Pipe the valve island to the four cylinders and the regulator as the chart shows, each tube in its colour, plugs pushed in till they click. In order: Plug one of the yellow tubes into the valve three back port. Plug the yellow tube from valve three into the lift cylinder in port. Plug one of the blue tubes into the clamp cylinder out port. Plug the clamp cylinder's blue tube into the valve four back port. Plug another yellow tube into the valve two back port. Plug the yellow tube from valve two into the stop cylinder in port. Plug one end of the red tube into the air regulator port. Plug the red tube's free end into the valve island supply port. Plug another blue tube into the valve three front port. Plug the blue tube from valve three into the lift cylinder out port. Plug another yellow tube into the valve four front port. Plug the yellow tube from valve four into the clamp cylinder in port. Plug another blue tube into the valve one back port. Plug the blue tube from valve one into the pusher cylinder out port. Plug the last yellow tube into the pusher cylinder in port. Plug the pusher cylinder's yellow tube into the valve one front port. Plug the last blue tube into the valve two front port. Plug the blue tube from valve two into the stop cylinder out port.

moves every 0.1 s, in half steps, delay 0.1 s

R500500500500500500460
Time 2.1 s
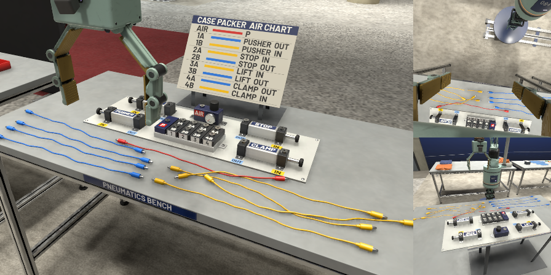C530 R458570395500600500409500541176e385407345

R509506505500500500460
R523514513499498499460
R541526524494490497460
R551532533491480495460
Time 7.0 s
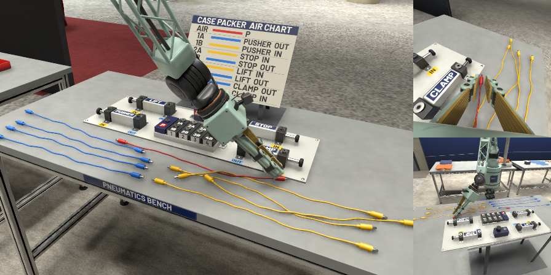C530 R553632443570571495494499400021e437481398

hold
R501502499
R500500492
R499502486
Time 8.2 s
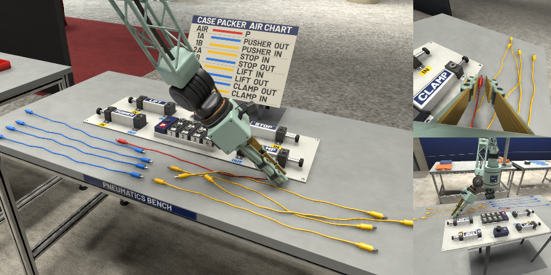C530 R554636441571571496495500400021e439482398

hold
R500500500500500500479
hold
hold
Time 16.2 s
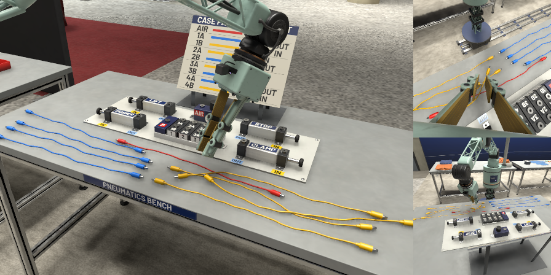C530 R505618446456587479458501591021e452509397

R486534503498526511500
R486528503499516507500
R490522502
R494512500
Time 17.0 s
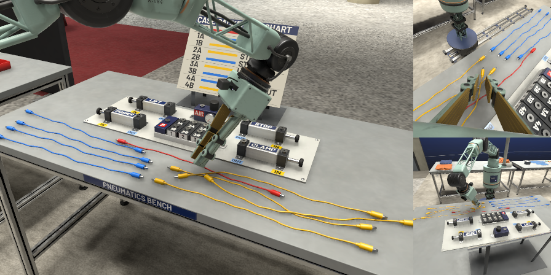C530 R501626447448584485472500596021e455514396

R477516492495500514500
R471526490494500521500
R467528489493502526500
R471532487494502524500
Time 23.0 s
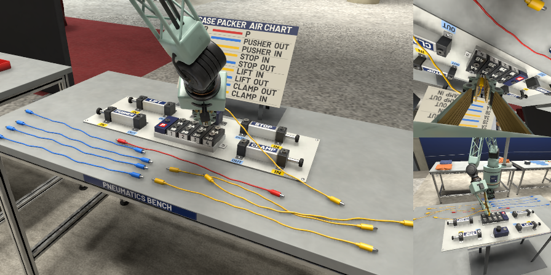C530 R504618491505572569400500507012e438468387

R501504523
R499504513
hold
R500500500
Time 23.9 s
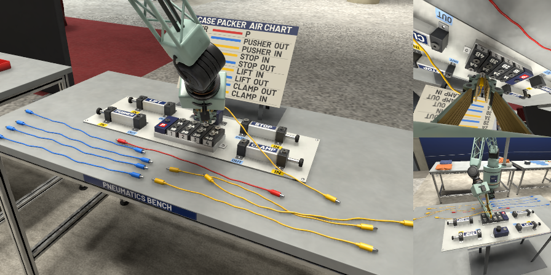C530 R504619495505572570400500507012e438470389

R503508500
R500510500
R500510500
R500512500
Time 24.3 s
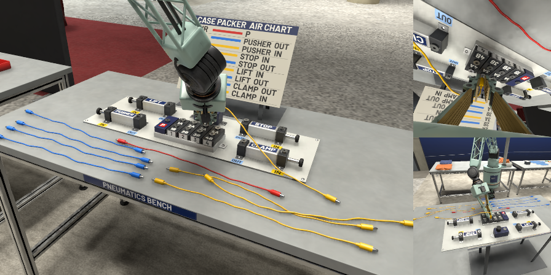C530 R504621495505572570400500507012e438471389

R500514500
R500516500
R500516500
R501518499
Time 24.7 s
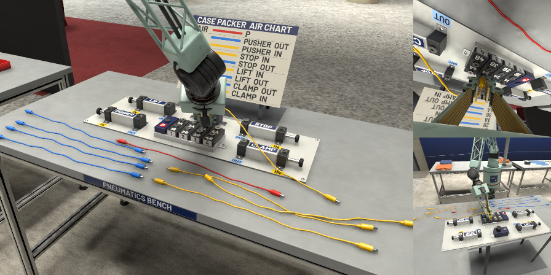C530 R504622495505571570400500507012e439473389

R500522500
R500526500
hold
hold
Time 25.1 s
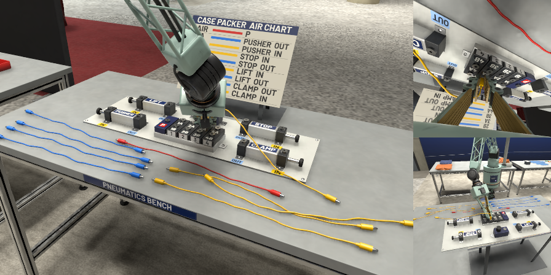C530 R504624495505570571400500507012e440474390

R500506500
R500498500
R500496500
hold
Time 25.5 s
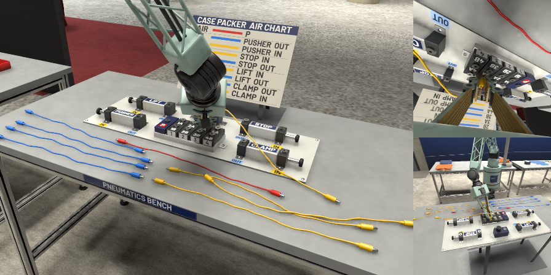C530 R504624495504572569400500507012e439473390

hold
R501498499499500501510
R501500499500500500509
hold
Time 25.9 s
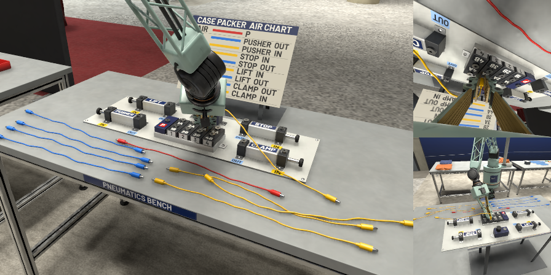C530 R504624495504572569400500507016e439473390

hold
hold
hold
hold
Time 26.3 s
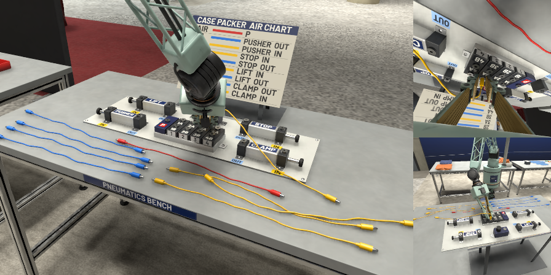C530 R504624495505572570400500507021e439473390

R498488487
R497472473
R497456459
R498450452496498499500
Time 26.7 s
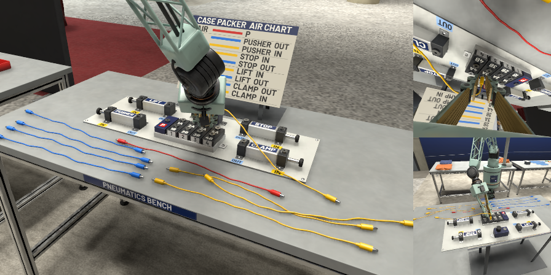C530 R504618490506571570400501508021e438467386

R503446446486492495500
R510442442478486491500
R519452444473484488500
R525462449470484489500
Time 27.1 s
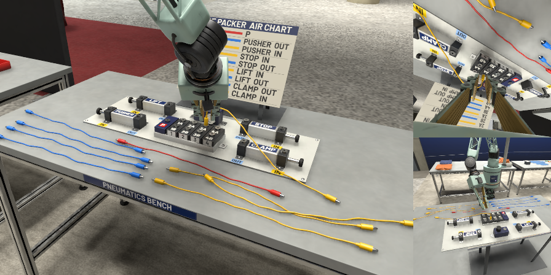C530 R506607478506579561400508499021e433456379

R531474455470482489500
R539482457468482487500
R547490461468484484500
R548494465467484483500
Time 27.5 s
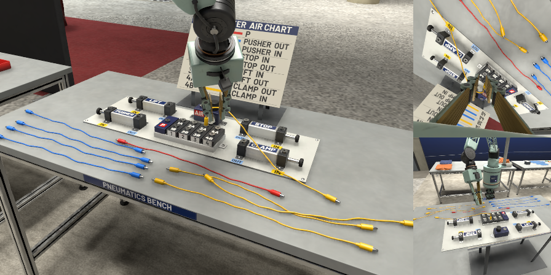C530 R514602469507589545402515484021e432454378

R550500470467484483500
R550502472467484483500
R550504472465484482500
R548504474465484482500
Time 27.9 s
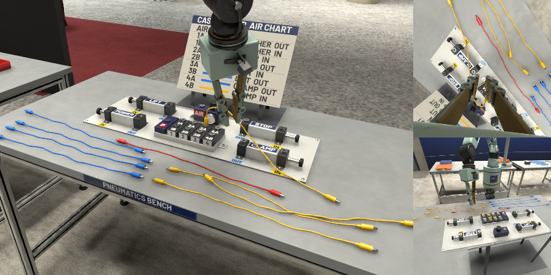C530 R524602462512596525408520467021e433458382

R547504475467484480500
R547504475467484480500
R546504477467484480500
R549506477467484480500
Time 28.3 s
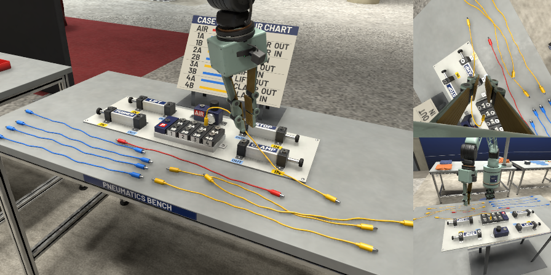C530 R533603457521598505416521451021e434464388

R547506475467484480500
R546506477467484480500
R546506477467484480500
R547508475468484479500
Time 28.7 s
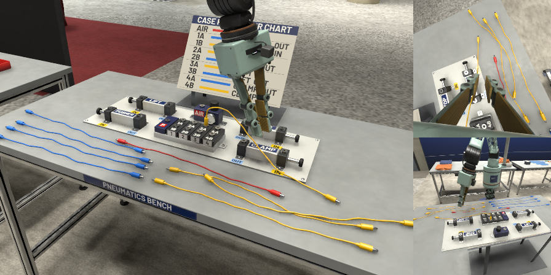C530 R543604451533594487425517436021e435472394

R548512474468482479500
R548516474467482480500
R548522474467482480500
R550530472468484479500
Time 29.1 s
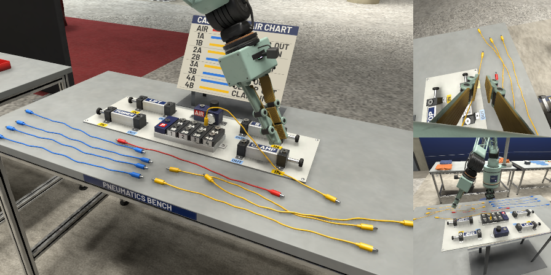C530 R553608445545585473436510423021e436481400

R548534474471484479500
R542538478475486483500
R533538482480490487500
R526534486485492489500
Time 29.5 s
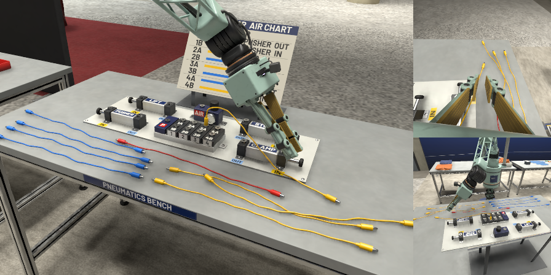C530 R562616440556574464445501417021e439491404

R521528489491494492500
R515522489
R511514494
hold
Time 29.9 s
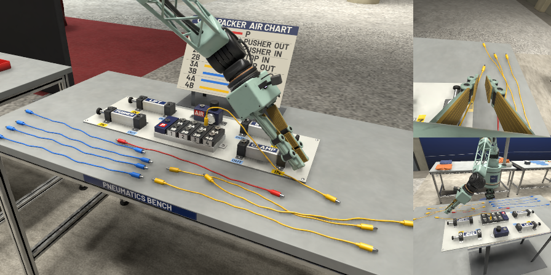C530 R565621438559571462447500415021e441496405

hold
hold
hold
R514510491500504500500
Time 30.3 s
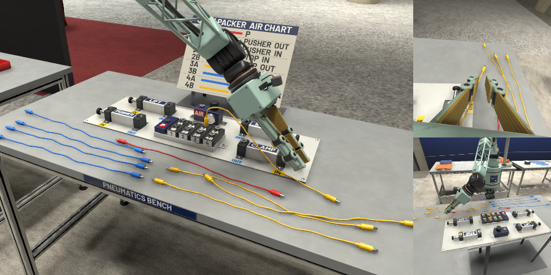C530 R565621438560571463447500415021e441496405

R529518480500506500500
R546530471500510500500
R552530467499514499500
R554536465499516499500
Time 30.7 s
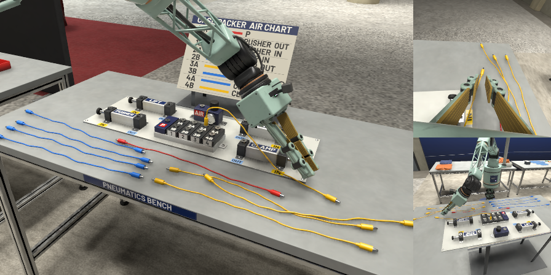C530 R574626433556571458440499420021e447507403

R552536464500516497500
R545532468500510497500
R536530479500506497500
R523526486
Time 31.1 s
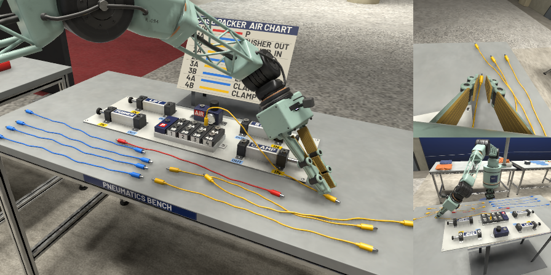C530 R583633426551572453433499426021e454524401

R512522492
hold
R500504500
R500502500
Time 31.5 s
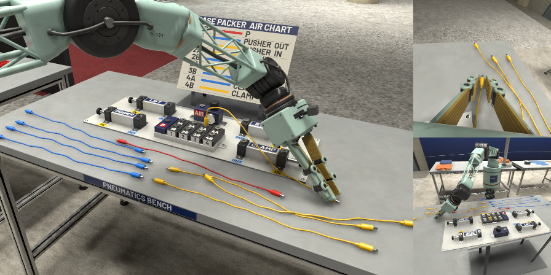C530 R585636425552571453433500426021e455527401

hold
R500500500500500500490
R500500500500500500490
R500500500500500500479
